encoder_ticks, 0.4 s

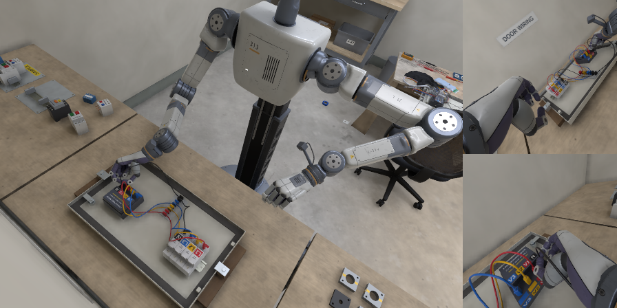R joints 20 17 -34 90 -28 -62 125, 662 -176 77, 72 30 -62, 42 -90 6, 0, tips 18 40 104, 19 53 105, 7 43 64, -10 41 57, -22 42 52. L joints 44 92 -72 133 3 -17 75, 454 282 205, 39 -19 -90, -80 40 -44, 6, tips 18 -32 106, 18 -62 108, 7 -44 74, -10 -40 66, -21 -40 59. Torso joints 807. Base. Camera 938 361 942, -58 -29 -76, -58 80 14
2274,2237,1662,3075,1725,1342,3470,0,18,40,104,19,53,105,7,43,64,-10,41,57,-22,42,52,2546,3100,1228,3557,2088,1855,2904,6,18,-32,106,18,-62,108,7,-44,74,-10,-40,66,-21,-40,59,807,0,0,2048

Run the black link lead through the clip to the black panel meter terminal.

2275,2235,1663,3066,1729,1343,3468,0,18,47,102,20,47,103,7,44,63,-11,42,56,-22,42,51,2545,3095,1234,3554,2110,1852,2884,6,18,-32,106,18,-62,108,7,-44,74,-10,-40,66,-21,-40,59,806,0,0,2048
